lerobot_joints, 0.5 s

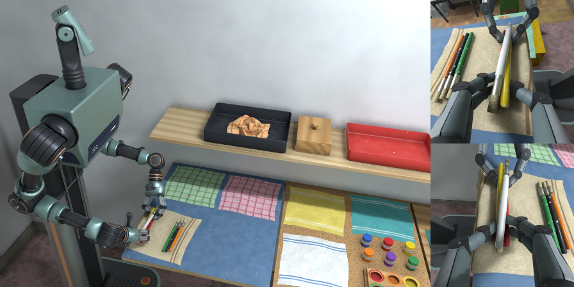R joints -36 -8 115 40 -76 -19, 245 -47 802, 15 69 -71, 98 0 21, 14, tips 0 -17 145, 12 13 146, -12 17 147. L joints -35 -3 115 44 -75 -17, 251 63 801, 15 -70 -70, -98 -1 -21, 7, tips 0 11 145, 12 -13 145, -12 -13 146. Torso joints 781. Base. Camera 759 -1010 1975, -19 80 -56, 97 24 2
{"right_j1.pos": -36.2, "right_j2.pos": -7.7, "right_j3.pos": 115.4, "right_j4.pos": 39.8, "right_j5.pos": -76.1, "right_j6.pos": -18.7, "right_grip.pos": 11, "right_thumb_x.pos": 0.0, "right_thumb_y.pos": -16.5, "right_thumb_z.pos": 144.7, "right_index_x.pos": 11.5, "right_index_y.pos": 12.5, "right_index_z.pos": 145.7, "right_middle_x.pos": -11.5, "right_middle_y.pos": 16.9, "right_middle_z.pos": 146.7, "left_j1.pos": -35.0, "left_j2.pos": -3.1, "left_j3.pos": 114.7, "left_j4.pos": 43.8, "left_j5.pos": -74.9, "left_j6.pos": -16.7, "left_grip.pos": 6, "left_thumb_x.pos": 0.0, "left_thumb_y.pos": 11.4, "left_thumb_z.pos": 144.6, "left_index_x.pos": 11.5, "left_index_y.pos": -12.6, "left_index_z.pos": 145.4, "left_middle_x.pos": -11.5, "left_middle_y.pos": -13.1, "left_middle_z.pos": 145.7, "t1.pos": 781.2, "forward.pos": 0.0, "left.pos": 0.0, "turn_left.pos": 0.0}

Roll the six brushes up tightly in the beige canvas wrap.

{"right_j1.pos": -34.8, "right_j2.pos": -7.5, "right_j3.pos": 114.8, "right_j4.pos": 39.5, "right_j5.pos": -78.5, "right_j6.pos": -16.5, "right_grip.pos": 13, "right_thumb_x.pos": 0.0, "right_thumb_y.pos": -17.6, "right_thumb_z.pos": 144.7, "right_index_x.pos": 11.5, "right_index_y.pos": 13.5, "right_index_z.pos": 145.7, "right_middle_x.pos": -11.5, "right_middle_y.pos": 17.9, "right_middle_z.pos": 146.7, "left_j1.pos": -34.6, "left_j2.pos": -3.2, "left_j3.pos": 114.5, "left_j4.pos": 43.7, "left_j5.pos": -75.0, "left_j6.pos": -16.5, "left_grip.pos": 7, "left_thumb_x.pos": 0.0, "left_thumb_y.pos": 12.4, "left_thumb_z.pos": 144.6, "left_index_x.pos": 11.5, "left_index_y.pos": -13.6, "left_index_z.pos": 145.4, "left_middle_x.pos": -11.5, "left_middle_y.pos": -14.1, "left_middle_z.pos": 145.7, "t1.pos": 781.2, "forward.pos": 0.0, "left.pos": 0.0, "turn_left.pos": 0.0}
